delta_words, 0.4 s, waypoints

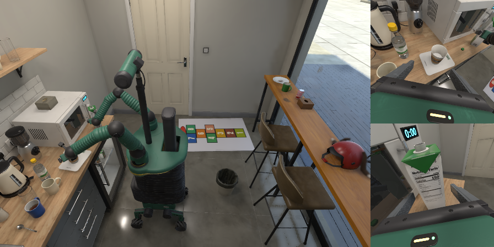R -852 1147 1503, -43 45 78, 87 -1 48, 110. L -801 1044 934, -52 69 50, 69 0 72, 110. Base. Camera 2176, 0 63 78, 100 0 0

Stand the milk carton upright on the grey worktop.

R right 32 up 44 near 61 tipaway 0 L right 38 up 37 near 2 tipaway 0 B500500500
